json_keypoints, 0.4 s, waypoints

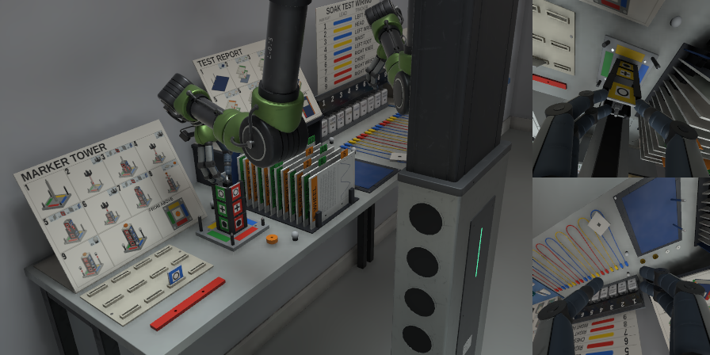R 329 -517 263, 29 -11 -95, 34 94 0, 50, tips 0 -34 145, 12 33 146, -12 33 146. L 450 80 157, -27 1 -96, 22 -97 -7, 32, tips 0 26 146, 12 -26 147, -12 -20 146. Base. Camera -462 914 715, 61 -67 -43, -76 -65 -6
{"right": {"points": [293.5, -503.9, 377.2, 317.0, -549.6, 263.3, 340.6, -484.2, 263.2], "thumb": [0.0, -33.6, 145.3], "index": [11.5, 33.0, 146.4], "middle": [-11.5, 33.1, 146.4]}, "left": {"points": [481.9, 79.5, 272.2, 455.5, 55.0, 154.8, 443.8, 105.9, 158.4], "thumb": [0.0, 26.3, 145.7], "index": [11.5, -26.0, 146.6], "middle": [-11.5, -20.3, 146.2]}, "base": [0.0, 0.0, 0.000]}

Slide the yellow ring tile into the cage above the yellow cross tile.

{"right": {"points": [293.8, -503.7, 377.4, 317.2, -549.4, 263.5, 340.8, -484.1, 263.3], "thumb": [0.0, -33.5, 145.4], "index": [11.5, 33.1, 146.3], "middle": [-11.5, 32.9, 146.4]}, "left": {"points": [481.6, 79.6, 271.5, 455.9, 51.8, 153.8, 442.7, 109.6, 158.1], "thumb": [0.0, 31.0, 145.9], "index": [11.5, -30.4, 146.7], "middle": [-11.5, -24.5, 145.9]}, "base": [-0.1, 0.1, 0.000]}
